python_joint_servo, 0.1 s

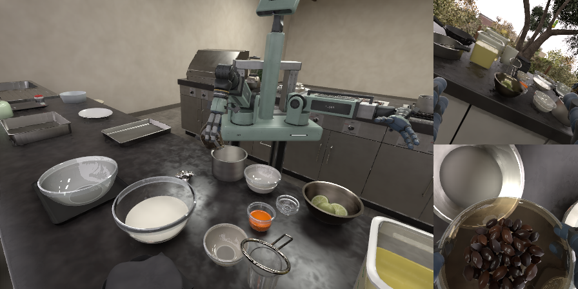R joints 23 115 38 -2 -96 -7, 501 -371 171, 29 -16 -94, 91 -26 32, 111, tips 0 -68 146, 12 62 147, -12 59 148. L joints 46 92 51 86 -92 28, 545 332 208, 69 -72 -7, -63 -64 43, 126, tips 0 75 145, 12 -74 147, -12 -74 147. Torso joints 577. Camera 1262 -418 492, -90 7 -42, 6 100 3
right.servo_j([0.400, 2.011, 0.038, -0.039, -1.677, -0.119])
right.gripper.move(0.111)
right.move_thumb(0.000, -0.068, 0.146)
right.move_index(0.012, 0.062, 0.147)
right.move_middle(-0.012, 0.059, 0.148)
left.servo_j([0.801, 1.611, 0.051, 1.502, -1.612, 0.487])
left.gripper.move(0.126)
left.move_thumb(0.000, 0.075, 0.145)
left.move_index(0.012, -0.074, 0.147)
left.move_middle(-0.012, -0.074, 0.147)
torso.move(0.577)

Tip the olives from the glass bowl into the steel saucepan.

right.servo_j([0.264, 2.006, 0.023, -0.285, -1.644, -0.024])
right.gripper.move(0.096)
right.move_thumb(0.000, -0.040, 0.151)
right.move_index(0.012, 0.024, 0.147)
right.move_middle(-0.012, 0.027, 0.147)
